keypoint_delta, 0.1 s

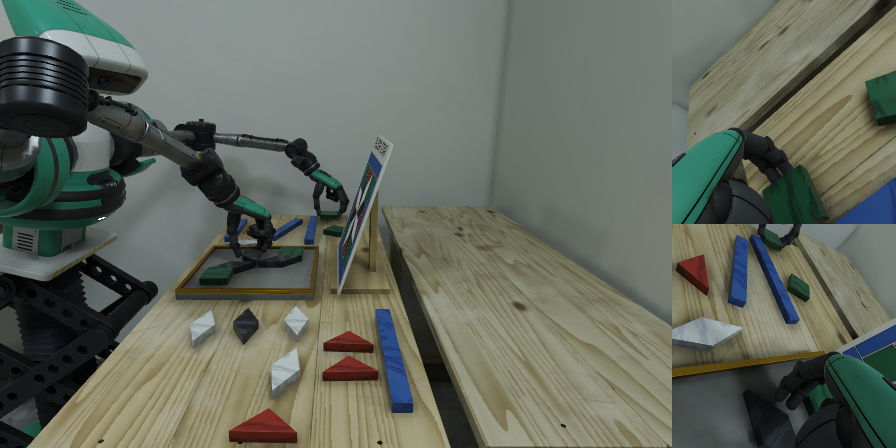R -191 314 908, 1 100 0, 73 0 69, 44, tips 15 17 124, 24 76 125, 6 77 125, -10 40 65, -21 39 59. L -19 330 1306, 0 100 -1, -100 0 10, 49, tips 15 -15 124, 24 -79 125, 6 -79 125, -10 -41 58, -21 -40 53. Base. Camera 1155, 0 27 96, 100 0 0

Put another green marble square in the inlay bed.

R501482490496500497504500502t500500500i500500500m500500500r500500500l500500500 L495478492516500498486500501t501486498i500508499m500508498r500500499l500500499 B500500500
